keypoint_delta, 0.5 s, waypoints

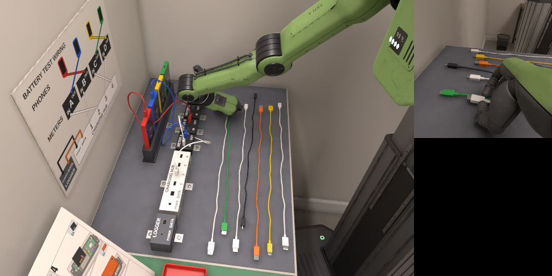R 78 819 914, 16 86 48, 96 -2 -29, 3, tips 18 34 106, 18 58 108, 7 45 64, -11 43 57. Base. Camera 824, 0 73 69, 100 0 0

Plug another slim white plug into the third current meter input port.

R500505501505500497496500499t500504499i501495498m500500500r500500500
